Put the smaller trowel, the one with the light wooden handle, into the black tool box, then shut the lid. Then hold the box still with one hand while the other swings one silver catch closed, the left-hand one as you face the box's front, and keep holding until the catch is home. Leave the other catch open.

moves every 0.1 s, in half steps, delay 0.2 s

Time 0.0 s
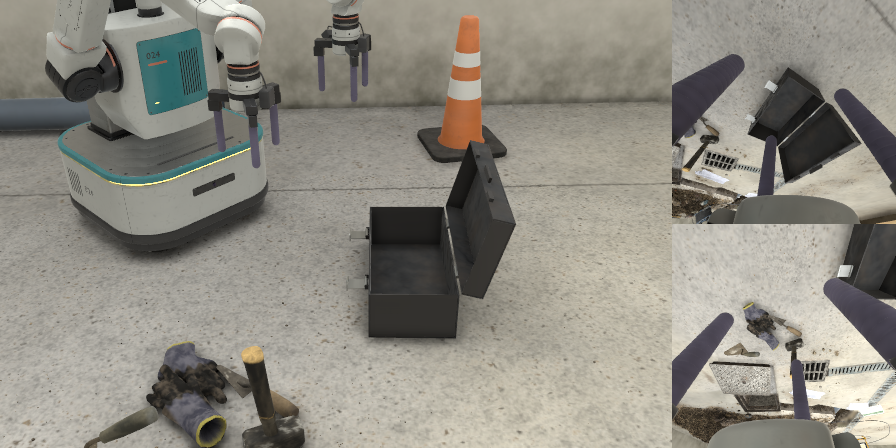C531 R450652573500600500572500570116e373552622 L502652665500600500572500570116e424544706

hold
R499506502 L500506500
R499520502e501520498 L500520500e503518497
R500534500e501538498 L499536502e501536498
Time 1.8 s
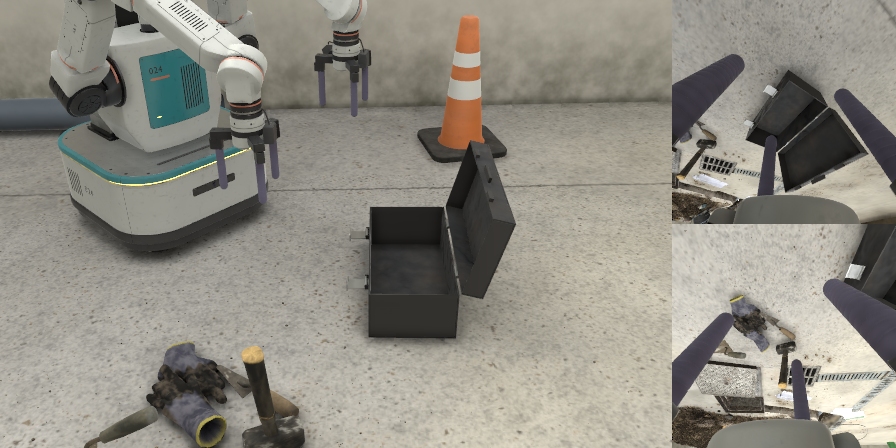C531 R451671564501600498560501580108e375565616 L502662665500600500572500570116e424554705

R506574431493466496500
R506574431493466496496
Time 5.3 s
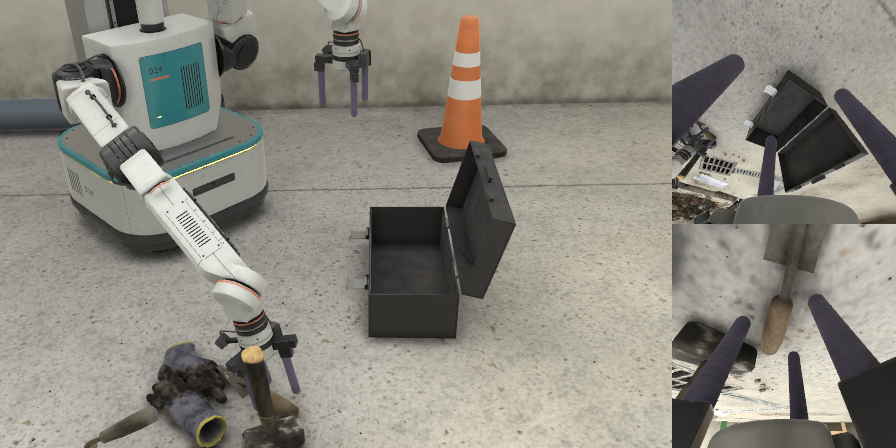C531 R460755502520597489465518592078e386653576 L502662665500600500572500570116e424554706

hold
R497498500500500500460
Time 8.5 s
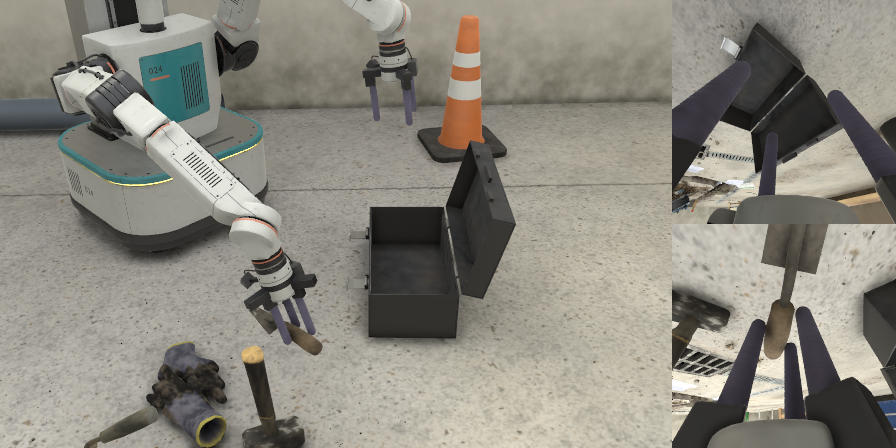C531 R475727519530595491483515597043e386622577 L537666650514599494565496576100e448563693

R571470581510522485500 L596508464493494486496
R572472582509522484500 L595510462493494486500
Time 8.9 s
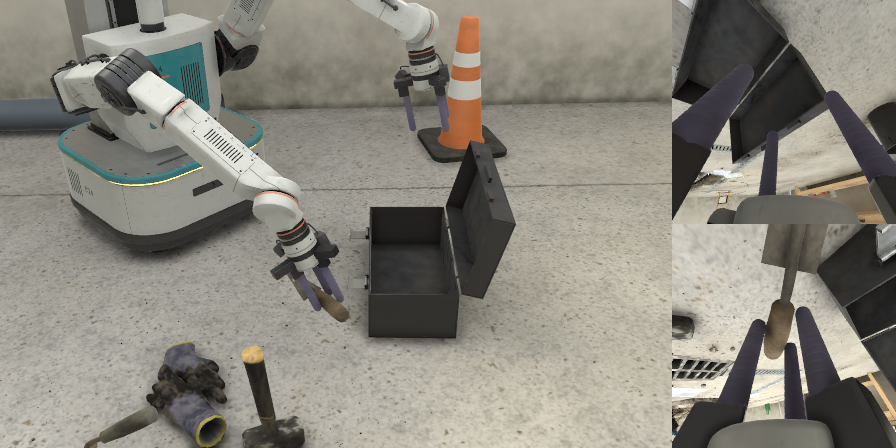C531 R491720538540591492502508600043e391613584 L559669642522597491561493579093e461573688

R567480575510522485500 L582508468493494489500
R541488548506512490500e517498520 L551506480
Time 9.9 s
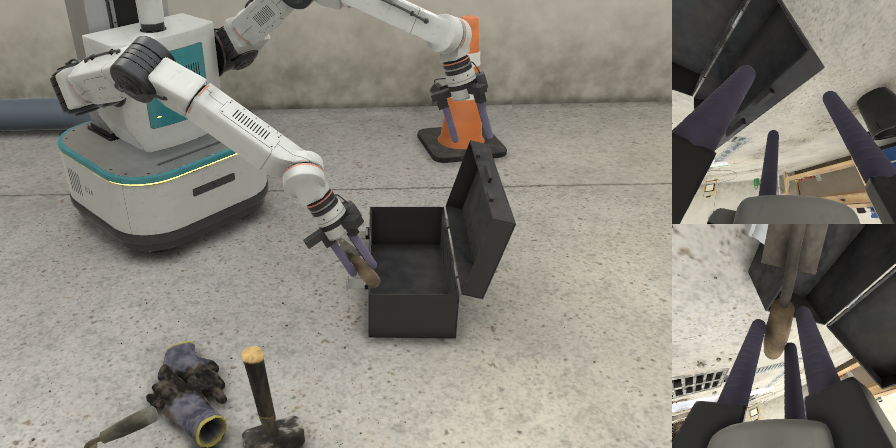C531 R509715557550586490522498598043e396610589 L581671633532594488556492583090e475586683

Re487520478
Re487522478
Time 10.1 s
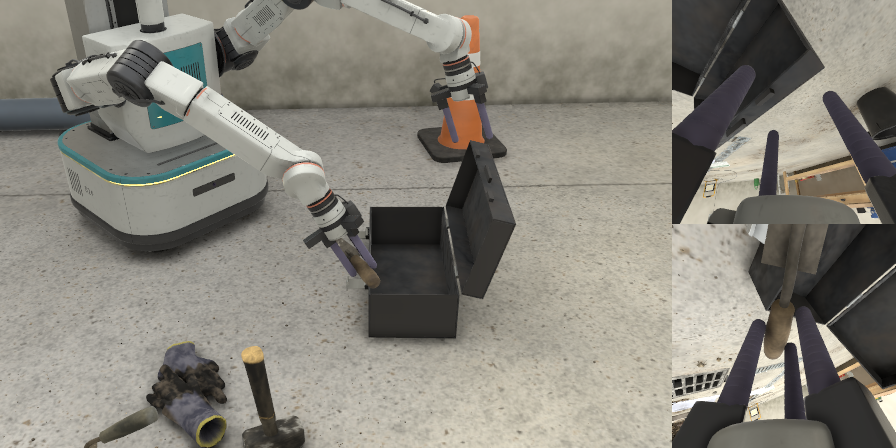C531 R509715557550586490522498598043e395612587 L581671633532594488556492583090e475587684

Re487522481
Re487524481
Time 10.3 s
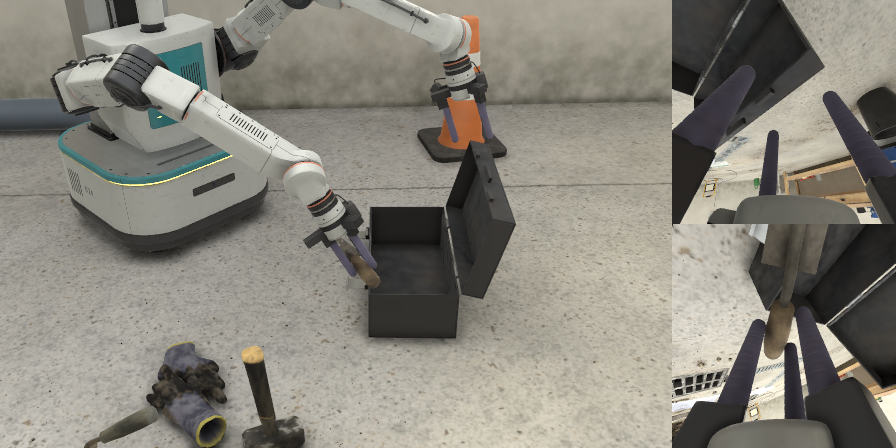C531 R509714557550586490522498598043e393613585 L581671633532594488556492583090e475587684

Re486528480
Re487528481
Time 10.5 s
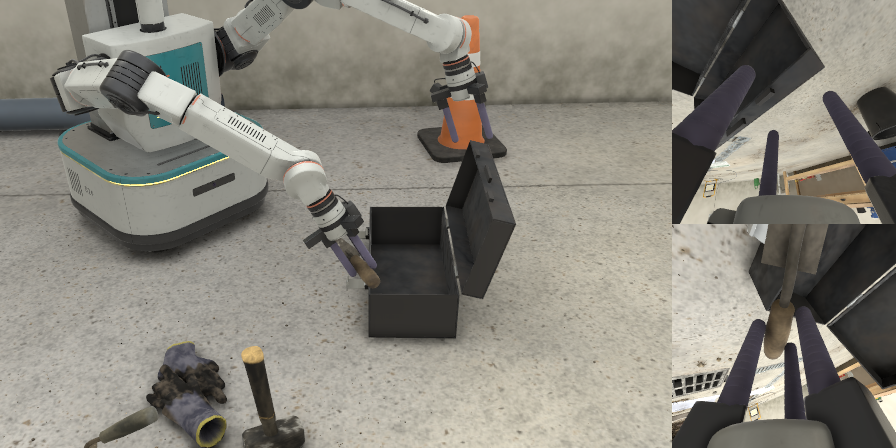C531 R509715557550586490522498598043e391615583 L581671633532594488556492583090e475587683

Re487530481
Re487532481
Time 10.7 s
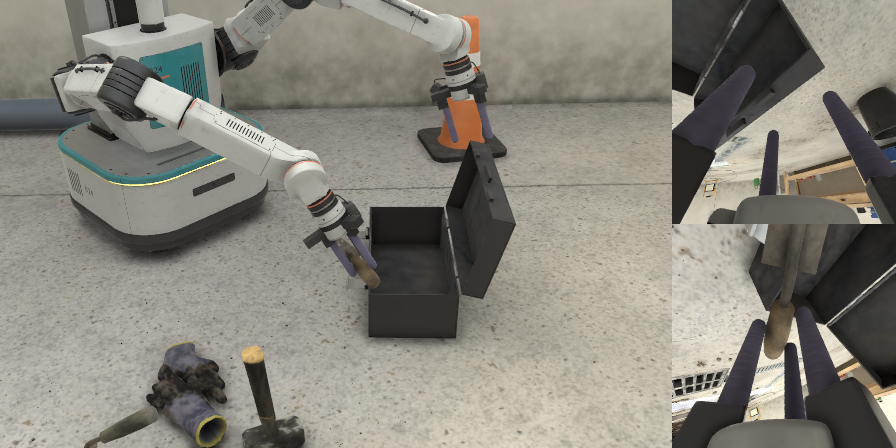C531 R509715557550586490522498598043e390618581 L581671633532594488556492583090e475587684

Re486532483
Re490534484
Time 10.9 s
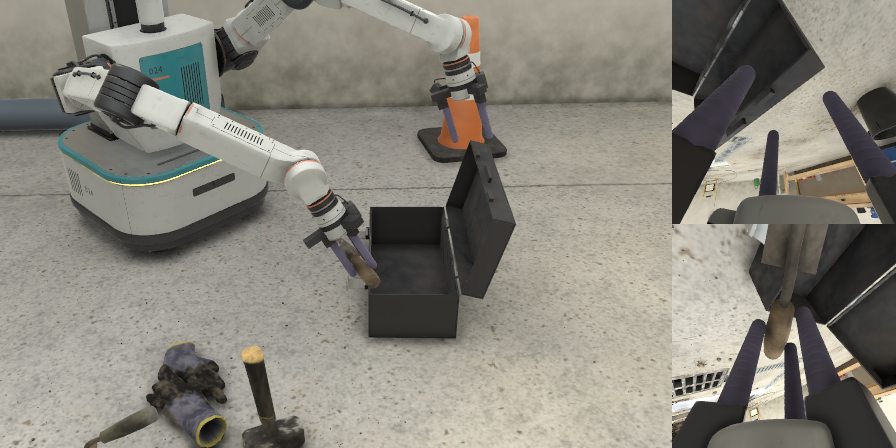C531 R509715557550586490522499598043e388621579 L581671633532594488556492583090e475587684

R500500503e489536485
Re490536487
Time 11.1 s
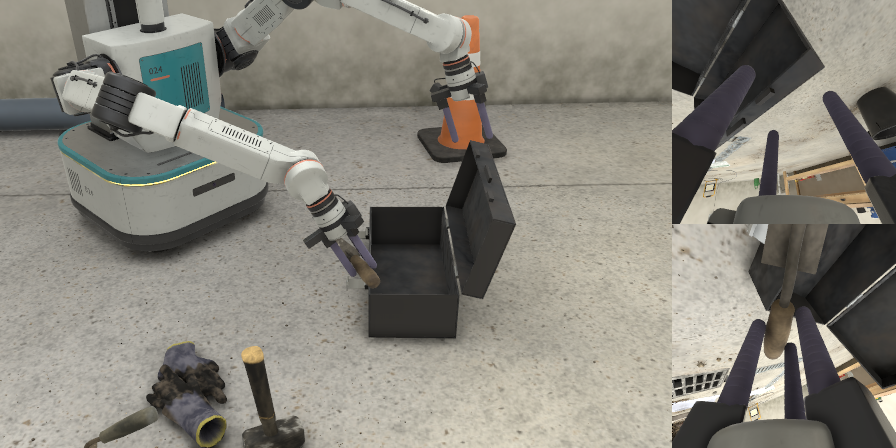C531 R509715557550586490522499598043e386624577 L581671633532594488556492583090e475587684

Re488538487
Re491536489
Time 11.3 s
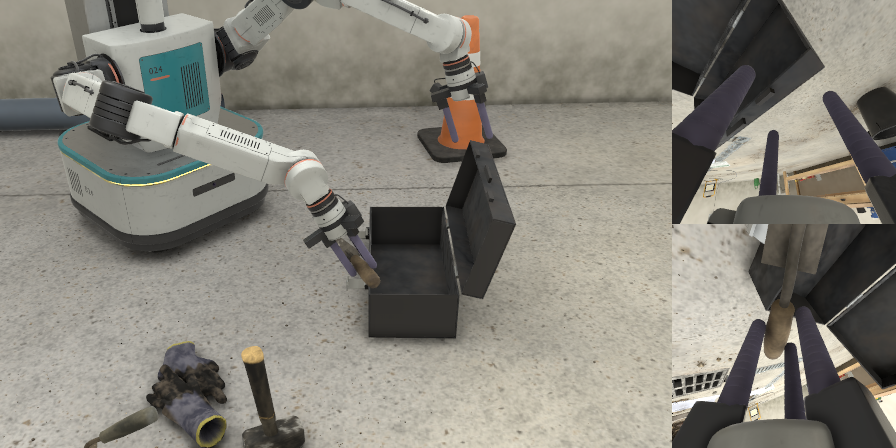C531 R509715557550586490522498598043e385627575 L581671633532594488556492583090e475587684

Re489538491
R517494520501506496500e503530500 L508500499498500499500
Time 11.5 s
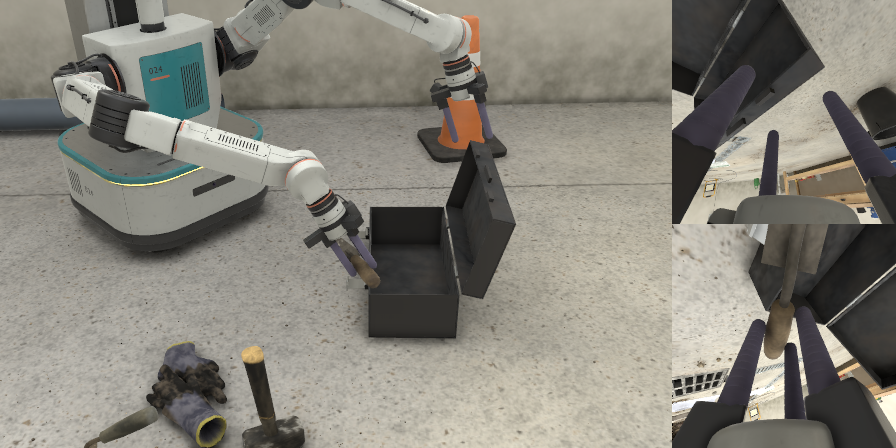C531 R509715557550586490522498598043e384631574 L581671633532594488556492583090e475586683

R547490553506516490500e530510517 L522502492498498496500
R570486578507522485500e552492534 L522504492
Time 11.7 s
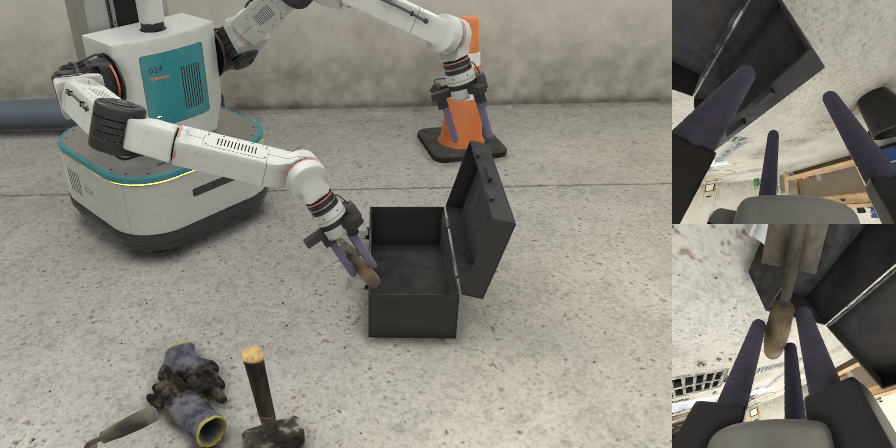C531 R509715557550586490522498598043e382635573 L581671633532594488556492583090e475586683

R574486583509524484500e556490539 L510502498
R572490582510524482500e558494543
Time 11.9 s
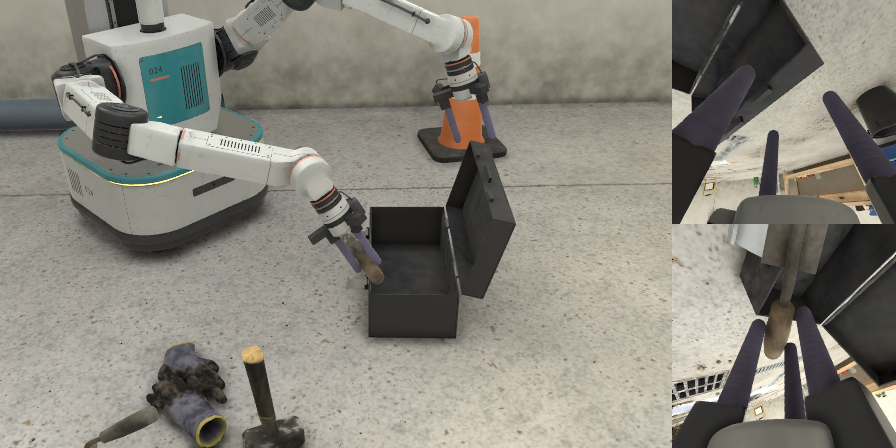C531 R514714562553584489528495596043e385636574 L583671632533594488555492583090e476588683

R574496583510524482500e560500550 L502500501
R574496583510524482500e563498559
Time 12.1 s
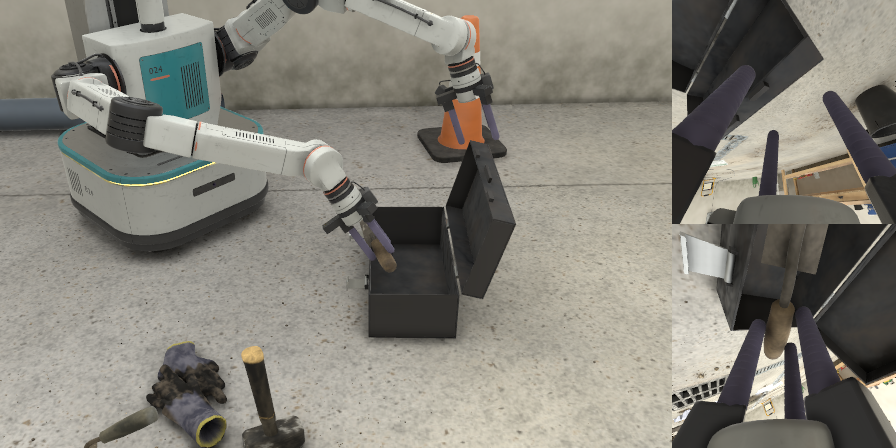C531 R522712571557581487536490593043e391635579 L584671632533594488555491583090e477589683

R572496582510524482500e562504563
R571494581509524484500e558512568
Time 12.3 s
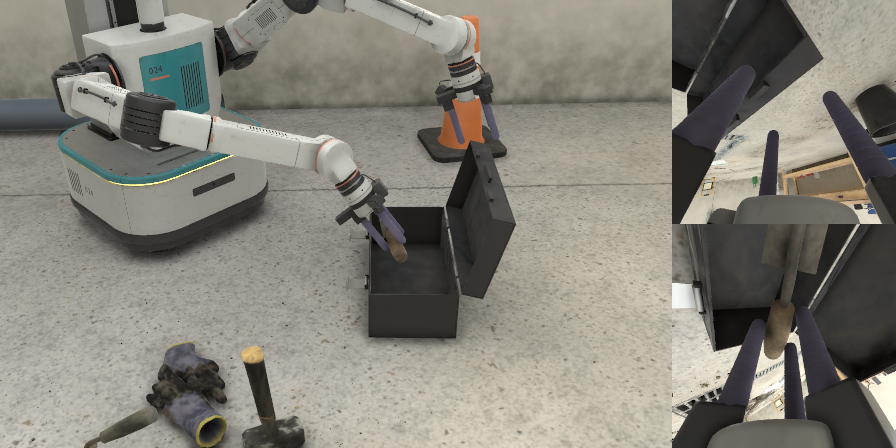C531 R530712581560578484544484588043e398634584 L584671632533593488555491583090e477590683

R569496579509522484500e560522572
R559496566506520484500e548528564 L498500499
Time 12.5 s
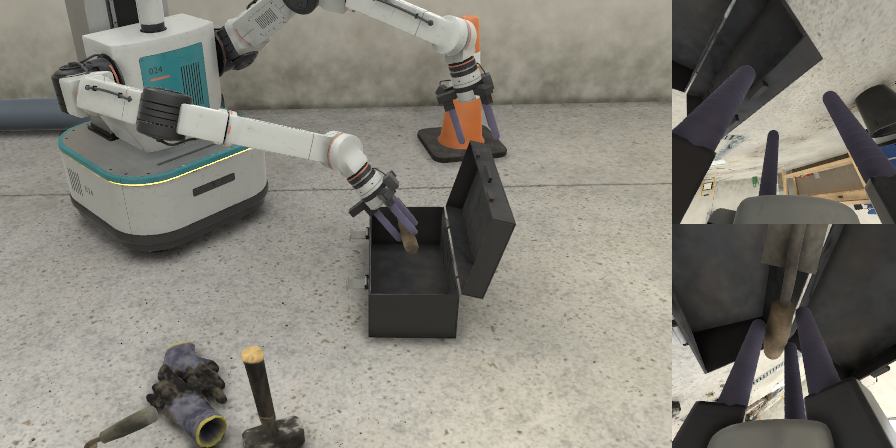C531 R539711590564575482550477583043e405634591 L584671632533593488555491583090e478590683

R541498548505514488500e534526547
R522498527504508493500
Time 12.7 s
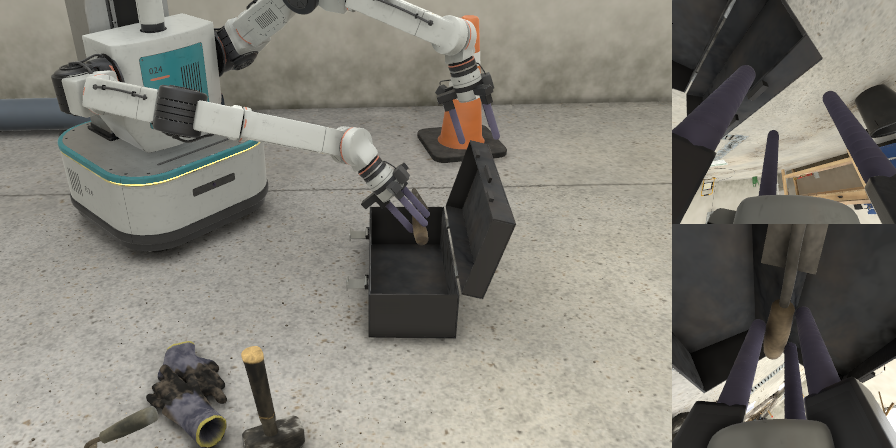C531 R546711599566572479556471578043e411636599 L584671632533593488555491583090e478590683

R508496509 L499498502
hold
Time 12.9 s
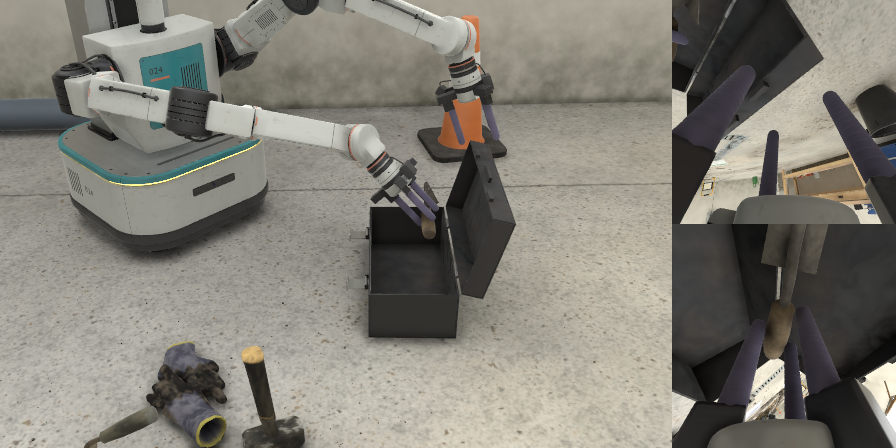C531 R551711604568569476559468574043e415639605 L584671632533594488555491583090e477590683

hold
hold
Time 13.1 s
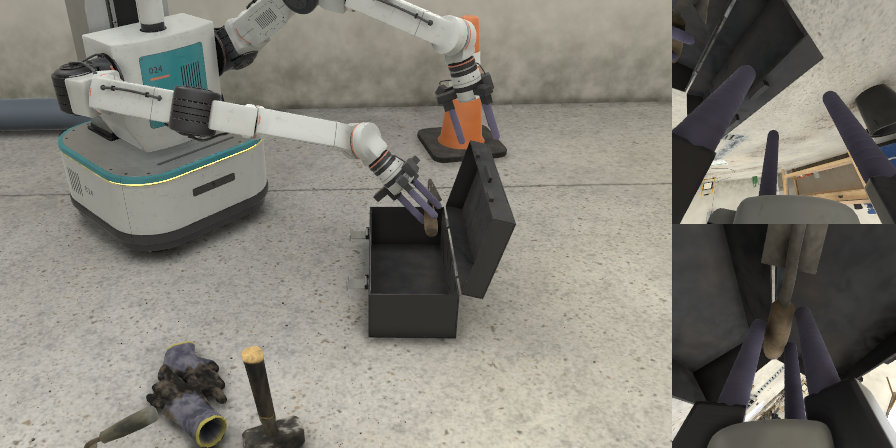C531 R552711605569569475560466573043e416640606 L584671632533593488555491583090e477589683

R500500500
R500504500
R499524502
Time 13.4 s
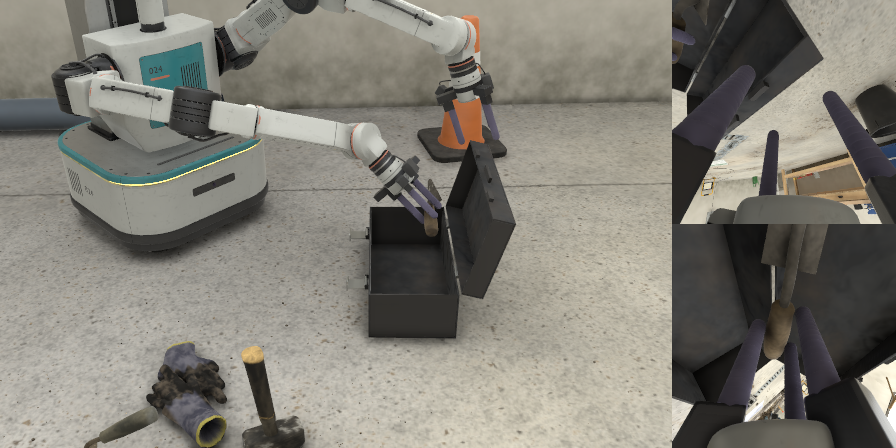C531 R552711605569568475560466573043e416640606 L584671632533593488555491583090e477589683

R500548500
R500574500
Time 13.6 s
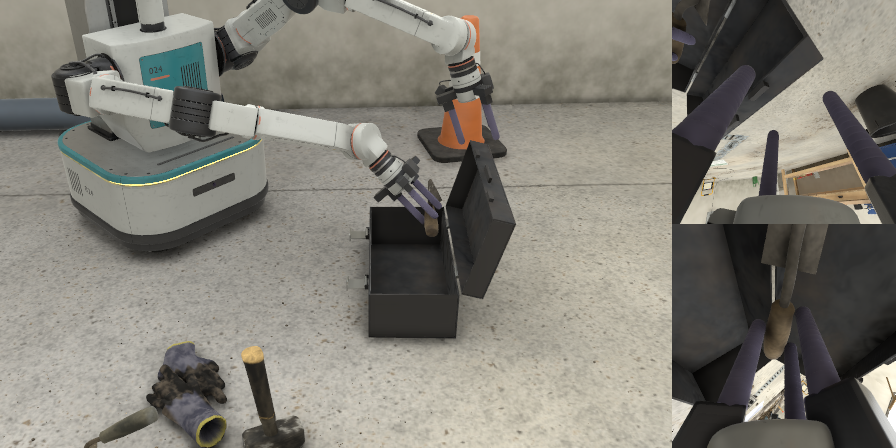C531 R553711605569569475560466573043e416640606 L584671632533593488555491583090e477589683

R497592500e509564521
R499598502e508574528
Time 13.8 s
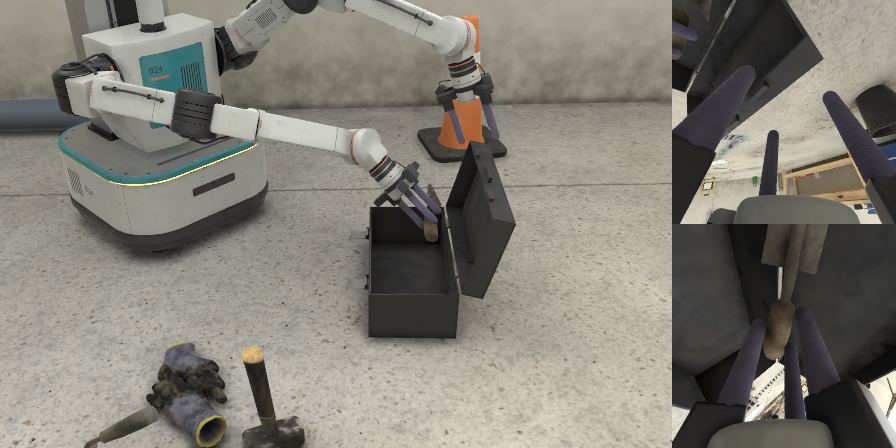C531 R553717605569569476560466573043e417643607 L584671632533593488555491583090e477589683

R500594500
R499578502
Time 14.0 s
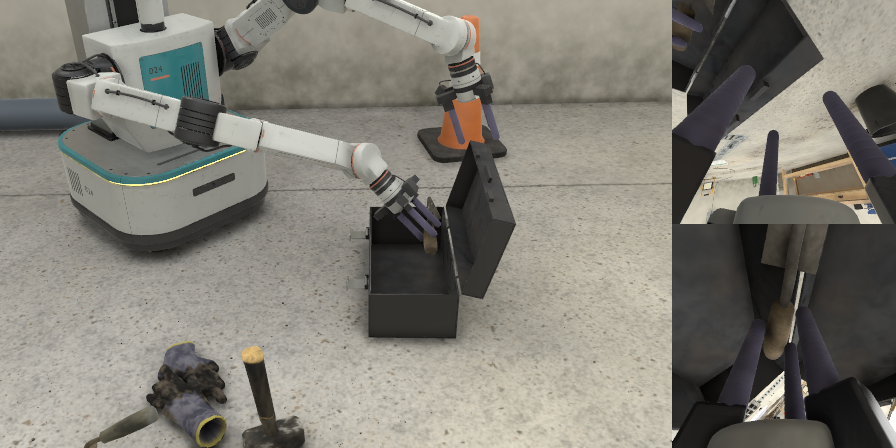C531 R553727605568569476560466573043e418649610 L584671632533593488555491583090e477590683

R497560500
R500544500
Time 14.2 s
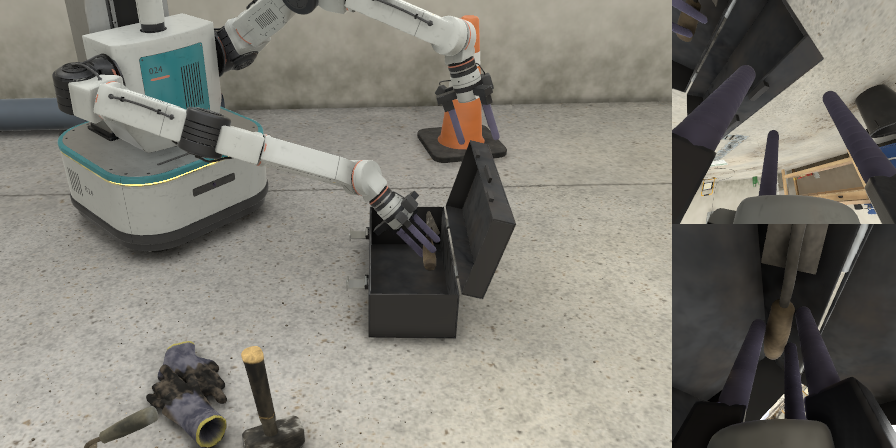C531 R553738605568569476560466573043e418657614 L584671632533593488555491583090e477590683

R500532500
R499514502
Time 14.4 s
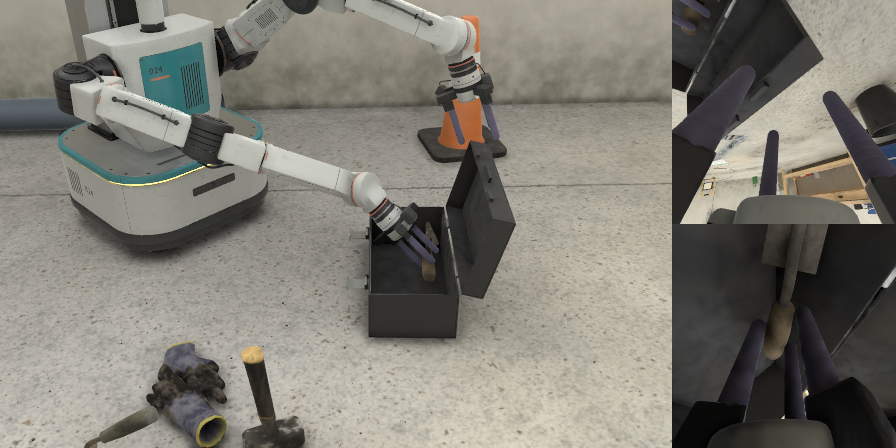C531 R552745606569569476560466573043e419662617 L584671632533593488555491583090e477590683

R498502499
hold
